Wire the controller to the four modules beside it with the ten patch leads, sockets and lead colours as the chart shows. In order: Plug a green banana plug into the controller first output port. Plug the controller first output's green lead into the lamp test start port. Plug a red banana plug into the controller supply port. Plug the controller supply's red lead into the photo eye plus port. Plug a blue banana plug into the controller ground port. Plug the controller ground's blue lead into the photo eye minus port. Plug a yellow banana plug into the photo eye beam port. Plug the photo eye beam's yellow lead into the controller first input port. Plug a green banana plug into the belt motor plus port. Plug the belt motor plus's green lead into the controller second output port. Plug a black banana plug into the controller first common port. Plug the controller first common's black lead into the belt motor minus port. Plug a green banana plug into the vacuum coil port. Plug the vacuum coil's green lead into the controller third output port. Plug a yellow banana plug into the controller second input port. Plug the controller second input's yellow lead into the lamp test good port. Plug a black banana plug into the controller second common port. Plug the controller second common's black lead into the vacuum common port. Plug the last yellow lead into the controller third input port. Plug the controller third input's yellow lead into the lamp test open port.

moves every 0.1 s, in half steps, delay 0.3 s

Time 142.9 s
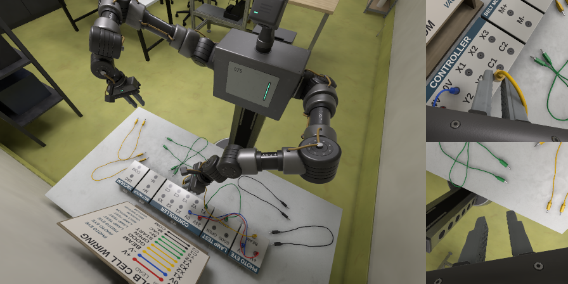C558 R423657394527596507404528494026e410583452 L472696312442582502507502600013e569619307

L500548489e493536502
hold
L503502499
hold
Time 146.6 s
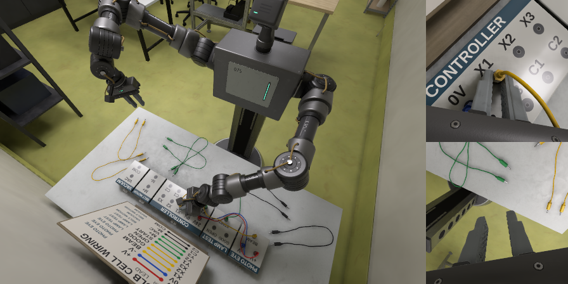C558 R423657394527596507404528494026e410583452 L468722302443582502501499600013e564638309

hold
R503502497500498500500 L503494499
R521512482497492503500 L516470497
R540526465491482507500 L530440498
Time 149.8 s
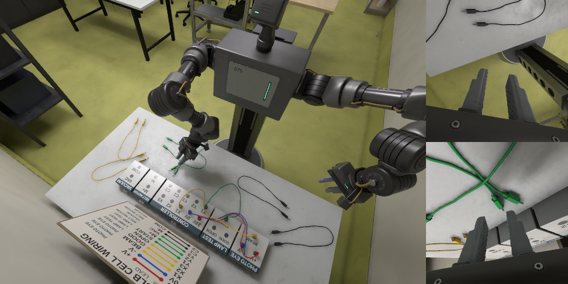C558 R460722359447582477540500408026e464617364 L598656303490596526450473582026e653582325

R475512487500492500500
R464520483500488500500
R460526482500482500500
R462530482500478500500e434530525
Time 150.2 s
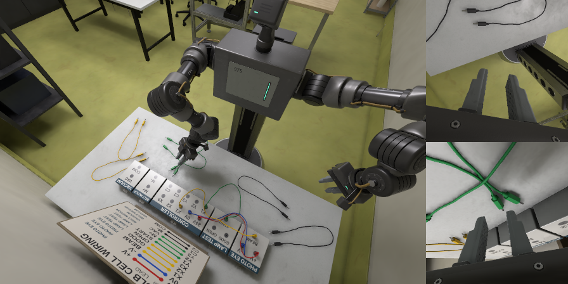C558 R458723359448582476541500409026e460617365 L598656303491596526450473582026e653582324

R469534485500478500500e427540532
R479532488498486499500e447540524
R487530493e464540517
R495524496e479534512
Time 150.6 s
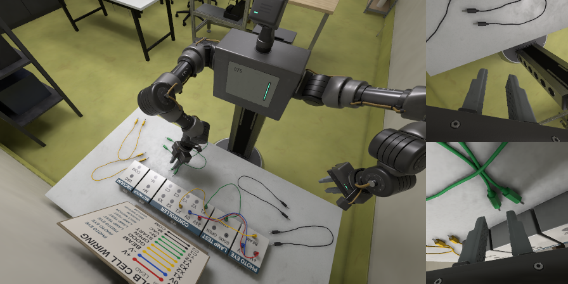C558 R451729355451582470553501415020e448623369 L598656303491596526450473582026e653582324

R500518500e484530509
R507508505
R514502509 L499500502
R518500510
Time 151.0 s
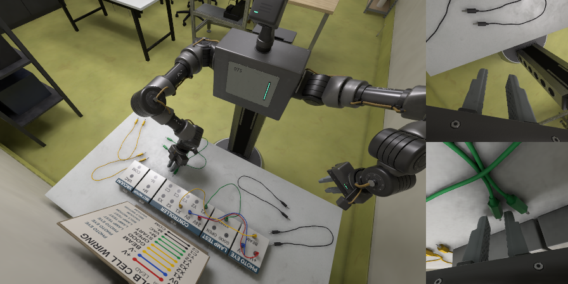C558 R448734353452582468556500417020e443630372 L598656303491596526450473582026e653582324

R515500512
hold
hold
R500500500
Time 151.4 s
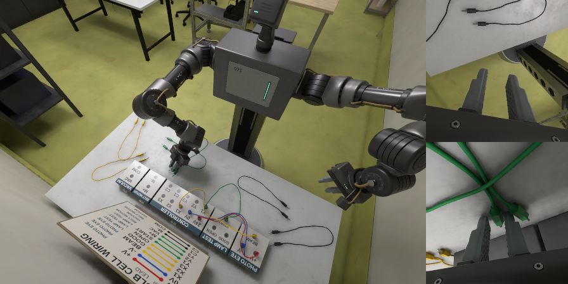C558 R451735355453582468556500417020e445632371 L598656303491596526450473582026e653582324

R500500500502500501480
hold
R500500500500500500500
hold
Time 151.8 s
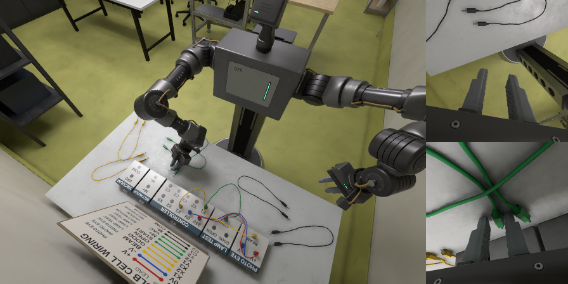C558 R451735355452582468556500417020e445632371 L598656303491596526450473582026e653582324

hold
hold
hold
hold
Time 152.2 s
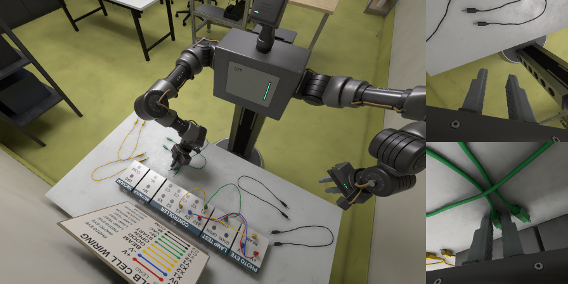C558 R451735355452582468556500417013e445632371 L598656303491596526450473582026e653582324

R504464501
R510426501e512430496
R520394503501496498500e532384494
R530380506501492498500e537366503
R538370507501488498500
R542366506501486496500
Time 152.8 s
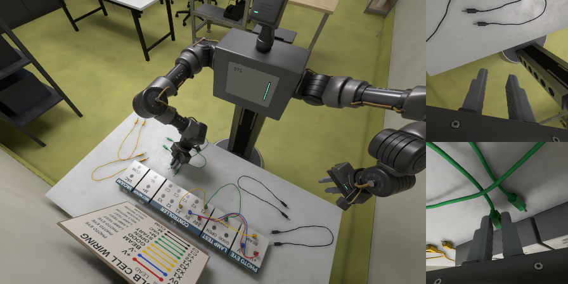C558 R453726356453582468557500418013e448619370 L598656303491596526450473582026e653582324

R542366506501484496500e526352552
R540368506499482496500e528346571
R538378505499484496500e512368581
R533390503501484496500e490398588
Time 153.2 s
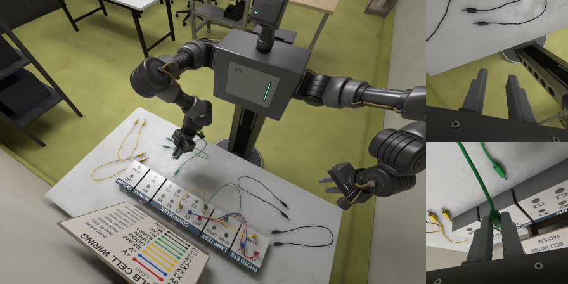C558 R461699357458583464564499423013e454591376 L598656303491596526450473582026e653582324

R527390501501484496500e479412596
R525386500500482494500e470418608
R524374498498478493500e461430622
R524364498498476495500e452448625
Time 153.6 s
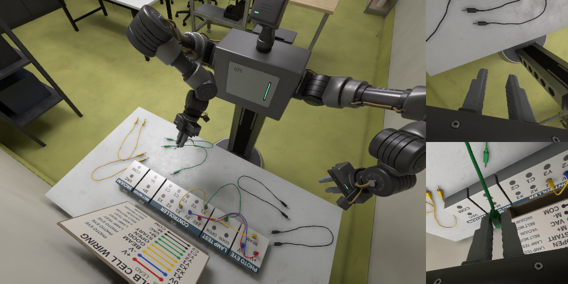C558 R468675358464584459572497431013e454567394 L598656303491596526450473582026e653583324

R522362499498476495500e452464623
R518360496496474494500e461472618
R515360495496472494500
R513360494495470496500
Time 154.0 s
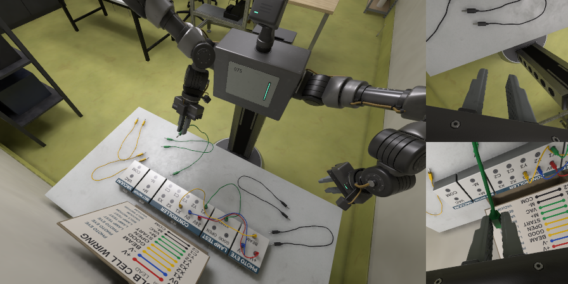C558 R473648358474584453582494443013e446555419 L598656303491596526450473582026e653582324

R510358495493466495500e464508572
R508360494489462494500e465514558
R508366496487458495500
R508370494484452497500
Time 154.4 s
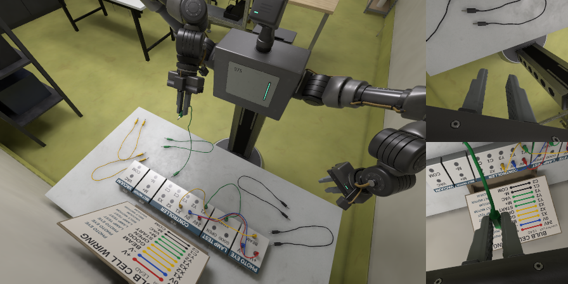C558 R476619357487584447591489461012e439553438 L598656303491596526450473582026e653582324

R517384495478446496500
R528400493474442495500
R549428488469440498500
R572452483465440496500
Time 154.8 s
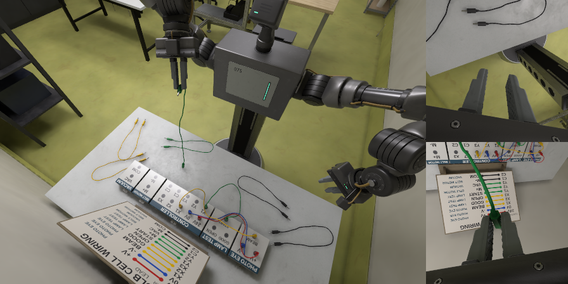C558 R478592356508578438598484493012e433556447 L598656303491596526450473582026e653582324

R597482477465446496500
R619504474465454496500
R635522471469462498500
R639532473473470497500
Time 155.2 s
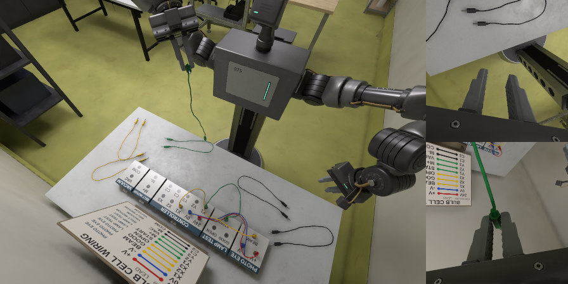C558 R489578354537563432592486536012e426563445 L598656303491596526450473582026e653582324

R637546472475474498500e529498417
R612558476480478497500e525504422
R529568489495494490500e486528461
R441570505511512481500
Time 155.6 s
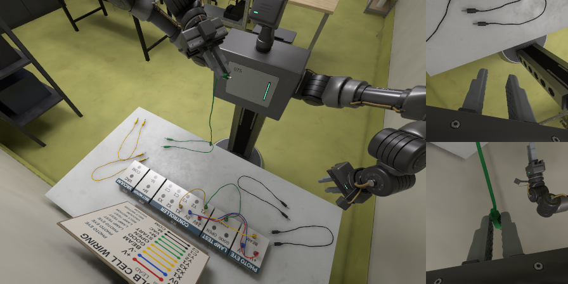C558 R515582348555548432580495560012e429564430 L598656303491596526450473582026e653582324

R387572513527526471500
R378574516535536466500
R388578511539542461500e442560551
R401584505540544459500e450558550
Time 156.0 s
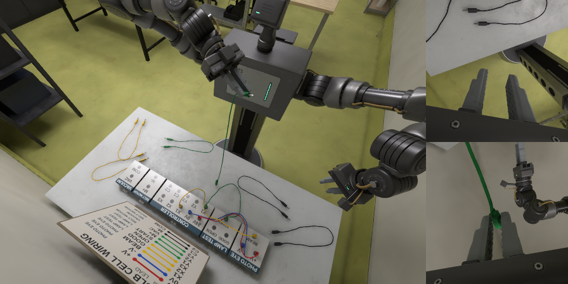C558 R517595346559543431579489561012e421573429 L599656303491596526450472582026e653582324

R410586502541546457500
R410590502539548455500
R409590500538550452500
R412592497536552451500
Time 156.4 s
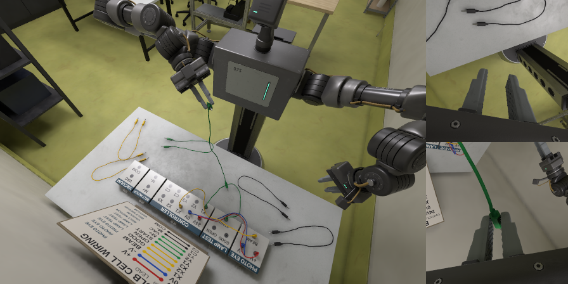C558 R494612348551546427583452528012e410586439 L598656303491596526450473582026e653582324

R418592492535554449500
R423592490533556448500e479552522
R426590487532556446500e485548518
R429590484531558443500e486548510
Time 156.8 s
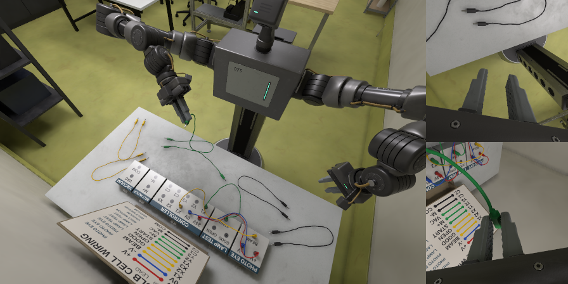C558 R476630348541550424563424484012e403599445 L598656303491596526450473582026e653582324

R433590480527560442500e487550502
R435588479524562443500e489548496
R440588477523562440500e493542491
R442588473519564439500
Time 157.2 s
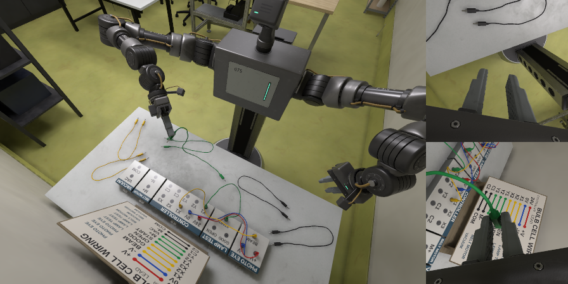C558 R461649345530553421516415449012e400609447 L598656303491596526450473582026e653582324

R444588472518564438500
R446588472515564440500
R449588471511564438500
R449588469507564437500e499550474
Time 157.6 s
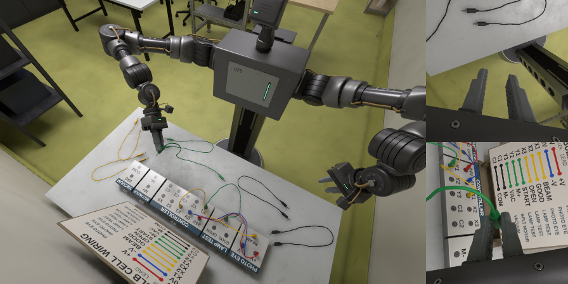C558 R449667339517555418456430443012e399619445 L598656303491596526450473582026e653582324

R451588470505564438500e499550472
R453590471502562441500e504552472
R453598471500556447500
R457594472498546457500
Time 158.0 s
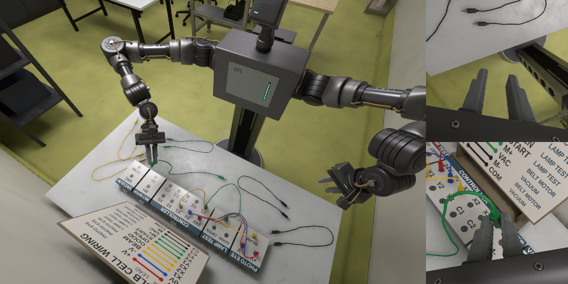C558 R438686333505557418411464470012e398629439 L598656303491596526450473582026e653582324

R467590480499528474500
R477576486
R488546492
R497514497
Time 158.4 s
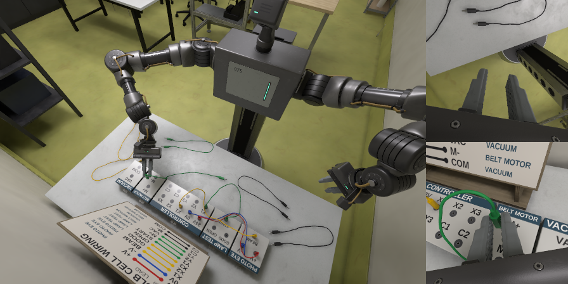C558 R429706328494558418400498506012e400641434 L598656303491596526450473582026e653582324

R502498501500500500500
hold
R500498500
hold
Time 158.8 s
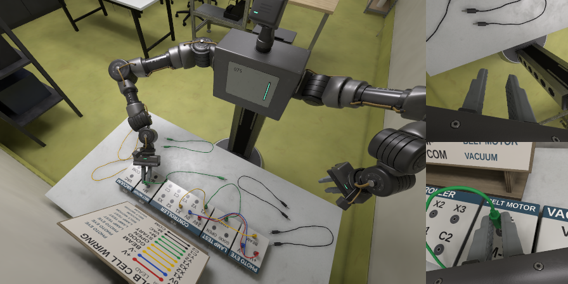C558 R426714326494557418400500508012e401645433 L598656303491596526450473582026e653582324

R498502499
R499506497
R501510498
R500512500e502502494
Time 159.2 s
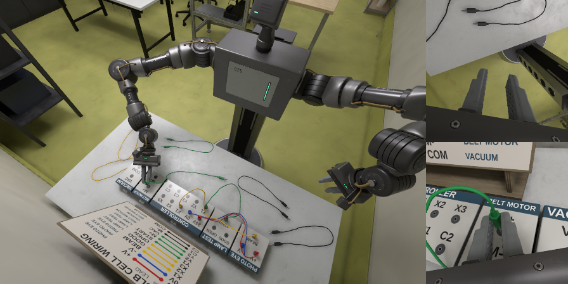C558 R427714326494558418400500508012e401645433 L598656303491596526450473582026e653582324

R500512500
R500512500
R500512500
R500512500
